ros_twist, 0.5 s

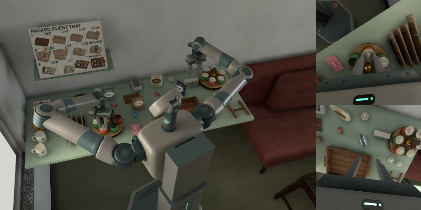R 490 -518 243, 1 0 -100, -20 -98 0, 58. L 505 179 99, 0 0 -100, 61 79 0, 30. Base. Camera -576 509 1558, 54 -38 -75, -54 -84 4

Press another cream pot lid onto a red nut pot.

right_twist: {linear: {x: 0.000, y: 0.000, z: 0.000}, angular: {x: 0.00, y: 0.00, z: 0.00}}
right_gripper: {position: 0.058}
left_twist: {linear: {x: 0.008, y: 0.004, z: 0.066}, angular: {x: 0.00, y: 0.00, z: 0.18}}
left_gripper: {position: 0.034}
cmd_vel: {linear: {x: 0.000, y: 0.000}, angular: {z: 0.000}}
